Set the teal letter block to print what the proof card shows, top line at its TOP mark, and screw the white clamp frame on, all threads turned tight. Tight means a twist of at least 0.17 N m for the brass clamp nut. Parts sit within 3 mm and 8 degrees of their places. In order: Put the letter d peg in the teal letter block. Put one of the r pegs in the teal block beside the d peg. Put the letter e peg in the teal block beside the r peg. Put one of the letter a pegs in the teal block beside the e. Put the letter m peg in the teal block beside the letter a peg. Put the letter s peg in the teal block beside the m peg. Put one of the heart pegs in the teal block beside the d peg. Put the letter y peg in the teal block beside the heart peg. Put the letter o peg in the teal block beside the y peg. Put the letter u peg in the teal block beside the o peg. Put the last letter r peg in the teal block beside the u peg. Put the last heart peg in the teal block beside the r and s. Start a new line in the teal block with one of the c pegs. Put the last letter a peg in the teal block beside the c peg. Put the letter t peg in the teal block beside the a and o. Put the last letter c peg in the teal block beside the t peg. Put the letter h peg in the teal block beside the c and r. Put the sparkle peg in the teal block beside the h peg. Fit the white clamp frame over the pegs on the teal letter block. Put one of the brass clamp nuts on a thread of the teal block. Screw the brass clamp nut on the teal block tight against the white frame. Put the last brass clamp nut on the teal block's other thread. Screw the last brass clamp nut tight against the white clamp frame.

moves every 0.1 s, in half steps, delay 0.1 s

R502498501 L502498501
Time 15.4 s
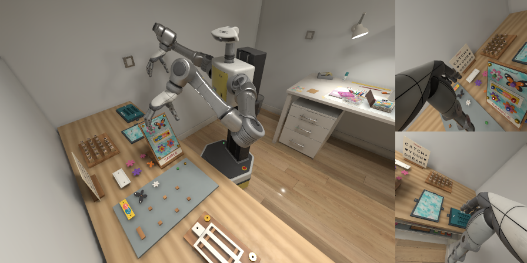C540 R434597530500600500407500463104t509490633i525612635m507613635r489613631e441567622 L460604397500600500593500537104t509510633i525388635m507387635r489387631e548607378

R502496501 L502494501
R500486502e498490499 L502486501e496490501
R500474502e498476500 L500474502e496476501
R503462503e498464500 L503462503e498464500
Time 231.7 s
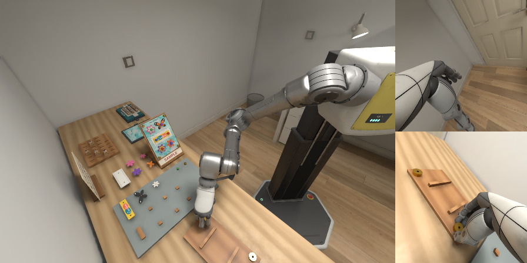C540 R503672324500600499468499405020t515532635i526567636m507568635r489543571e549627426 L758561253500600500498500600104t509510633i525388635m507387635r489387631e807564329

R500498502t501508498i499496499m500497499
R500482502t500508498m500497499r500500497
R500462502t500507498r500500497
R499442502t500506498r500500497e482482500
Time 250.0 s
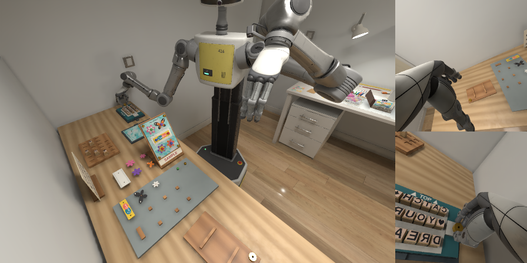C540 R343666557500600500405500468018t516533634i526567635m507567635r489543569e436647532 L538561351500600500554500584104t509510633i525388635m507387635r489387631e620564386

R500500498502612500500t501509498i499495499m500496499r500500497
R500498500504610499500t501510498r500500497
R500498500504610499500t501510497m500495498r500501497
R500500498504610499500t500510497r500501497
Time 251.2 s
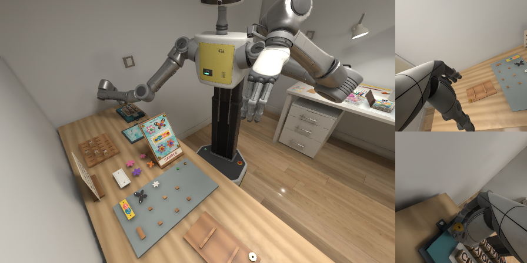C540 R343666557499600500557500582017t516534634i526567635m507567635r489546560e409617503 L538561350500600500554500584104t509510633i525388635m507387635r489387631e621564386

R500496502500564498500t500499500
R500496502500524498500i500501500m500501500
Rt500499500i500501500m500501500
R502496500498500500500t500498500i500503500m500503500
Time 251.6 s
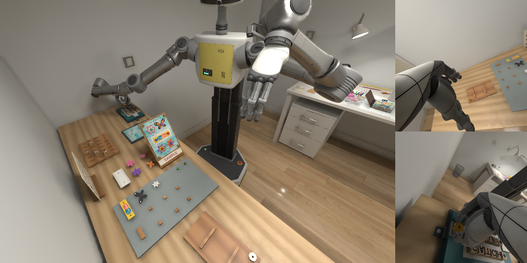C540 R343666557501600501589499546021t516532634i526569635m507569635r489545561e399606513 L537561351500600500554500584104t509510633i525388635m507387635r489387631e621564386

Rt499496500i499505500m500504500
Rt500497500
R502498501500490500500r500499504
R502498501500450500500t500499500i500501500m500501500r500499506
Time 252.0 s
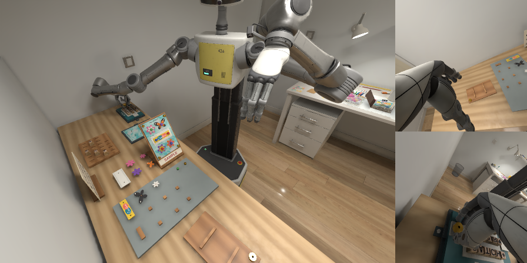C540 R342666557500600500589500546028t515529634i525573635m507573635r489545561e398606513 L538561350500600500554500584104t509510633i525388635m507387635r489387631e621564386

R504500501500410500500t500499500r500499506
R504498499500392502500r500500506e583580433
R503496497500390502500t500499501
R504496501502390501500r500500503
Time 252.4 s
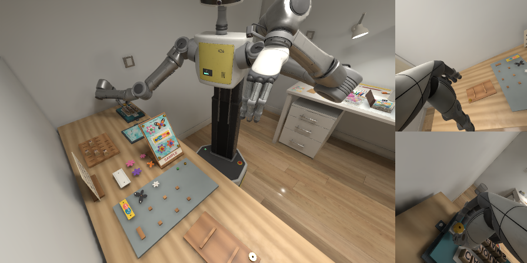C540 R342666557500600499551501586030t515528634i525574635m507574635r489543568e410618503 L537561350500600500554499584104t509510633i525388635m507387635r489387631e621564386

R504498501502388501500t500499500
R504500501500388502500
R502500501500390502500
R503498503500390502500
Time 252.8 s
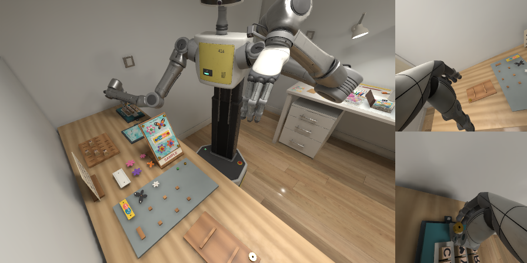C540 R343666557501600499470501595031t515527634i525574635m507574635r489544571e428632498 L538561350500600500554499584104t509510633i525388635m507387635r489387631e621564386

R503498503500390502500
R501498504500390502500
R501498504499390502500
R501498504497390503500
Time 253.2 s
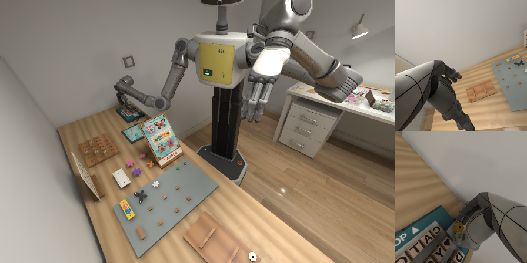C540 R343666557501600501410501543031t515526634i525574635m507574635r489544571e436641506 L538561350500600501554499584104t509510633i525388635m507387635r489387631e621564386

R501498504496390501500t500501500i500498500m500497500
R501496504496388501500t501505500i500495500m500494500
R501496504496398501500t501508500i500492500
R501496506496440501500t501509501i500495500m500494500
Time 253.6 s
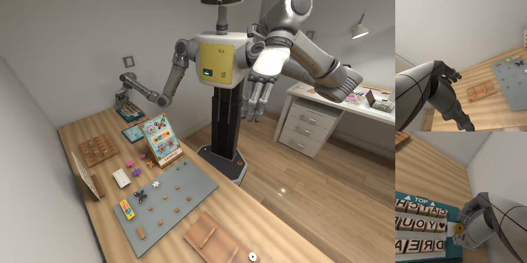C540 R343666557500600502407501462028t515528634i525572635m507572636r489544571e434646530 L538561350500600500554500584104t509510633i525388635m507387635r489387631e621564386

R503498503496480501500t500498500i500495500m500494500
R502498500t500501499i500499499m500499499
R502498500498510499500t500506498i500497499m500498498r500500499
R502498501498550499500t501512497i500497499m499497498r500500497e513506443
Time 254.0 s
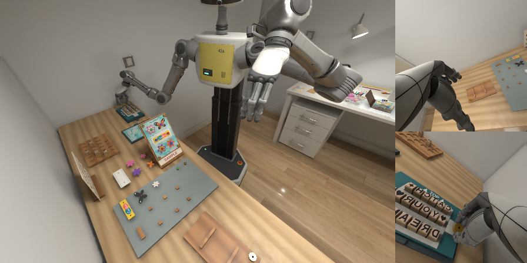C540 R343666557499600501421500439020t515530634i525567635m507567636r489544571e432645539 L538561350500600500554499584104t509510633i525388635m507387635r489387631e620564386

R502498500500590500500t501508498i500498500m500498499
R502498500502608500500t500508498i499497499m500497499r500500497
R501498498502610500500t500508498i499496499m500496499r500500497e517482381
R500498498502610501500t500509497r500500497
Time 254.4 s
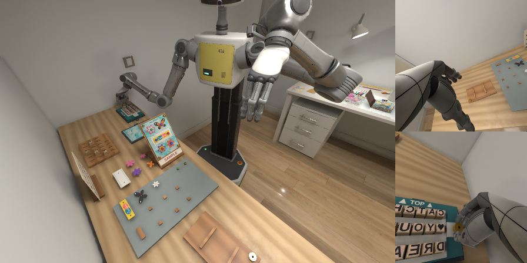C540 R343666557501600499400501491018t516533634i526567635m507567635r489544568e436646522 L538561351500600500554500584104t509510633i525388635m507387635r489387631e620564386

R500498500504610499500t500509497m500495498r500500497
R500498500504610499500t500509497r500501497
R500498498504610499500t500509498i499495498r500501497
R500498498504610499500t500509498e457454465
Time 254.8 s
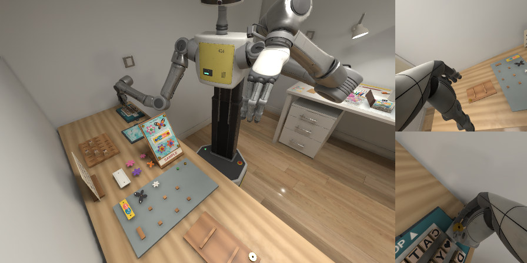C540 R343666557500600498426501567017t516533633i526567635m507567635r489544564e434638501 L538561350500600500554500584104t509510633i525388635m507387635r489387631e621564386

R498498500503612497500t500508498r500501498
R498498500503612497500t500508498
R498498500504610499500t500508498r500501499
R500498502502610500500t500508498r500501499
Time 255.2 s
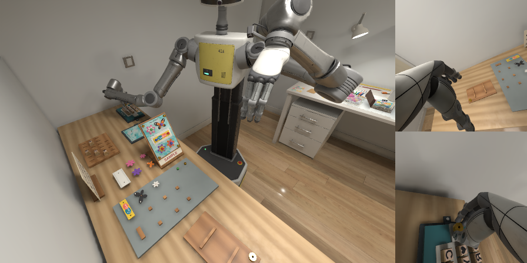C540 R343666557500600499500501600017t516534634i526567635m507568635r489545561e422627497 L538561350500600500554500584104t509510633i525388635m507387635r489387631e621564386

R500498502500610498500t500506499i499496499m500496499
R499498502500610498500t500502500i500499500m500499500
R500496502500600498500t500500499i500501500m500501500r500499501
R502496501498560499500t500499500
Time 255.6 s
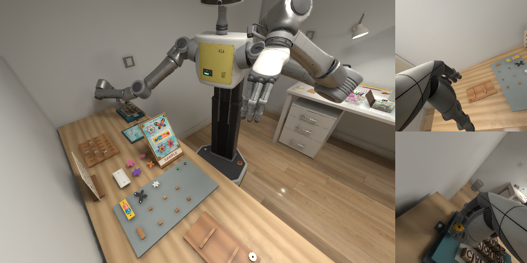C540 R343667557500600501574500568018t516533634i526567635m507568635r489546560e404611507 L538561350500600500554500584104t509510633i525388635m507387635r489387631e621564386

R500496502498510500500i500501500m500501500
R502496501498454500500t500499500i500501500m500501500
R502496500500410500500t500497500i500503500m500503500e561560436
R503498497500392500500t499496500i500504500m500504500
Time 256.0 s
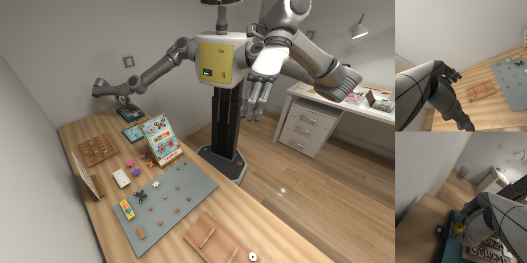C540 R343667557500600500580500559021t516532634i526569635m507570635r489545561e401609510 L537561351500600500553500584104t509510633i525388635m507387635r489387631e621564386

R504498499500390500500t500498500
R502498501502390501500t500499500i500502500m500502500r500499502
R503498503502390501500t500499500i500502500r500499506
R504498501500388502500t500498500r500499506
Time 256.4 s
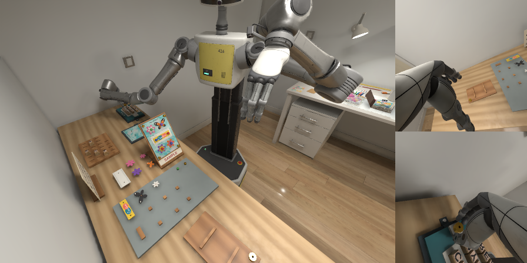C540 R343666557501600499512501599028t515529634i526573635m507574635r489545562e419625498 L538561350500600500554499584104t509510633i525388635m507387635r489387631e621564386

R502498501500388502500r500499506
R503498503500390502500r500499504
R503498503500390502500r500500503
R503498503499390502500
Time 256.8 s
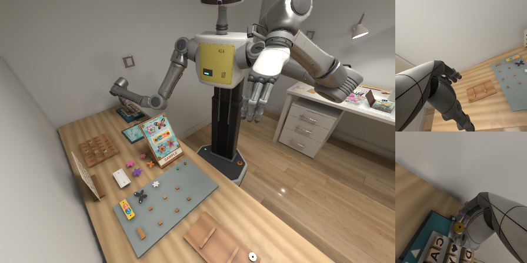C540 R343666557501600500434501575031t515527634i526574635m507574635r489543569e433635498 L538561350500600501554499584104t509510633i525388635m507387635r489387631e621564386

R501498504499390502500r500500501
R499498506499390502500
R501498504496388501500t500501501i500499501m499497500
R501498504496388501500t501504501i500495501m499494500
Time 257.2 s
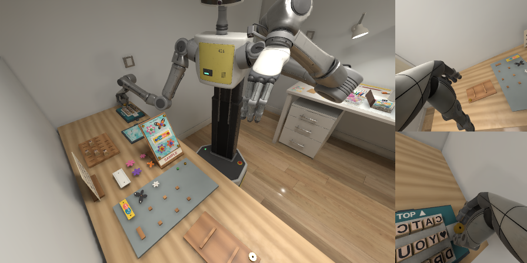C540 R343667557501600502400501503031t515527634i526574635m507574635r489543571e436644515 L538561350500600501554500584104t509510633i525388635m507387635r489387631e621564386

R501496506496400501500t501507500i500492500
R501496506496440501500i500493499m500495500
Rt500502500i500494500m500495500
Rt500503499i499498499m500499499
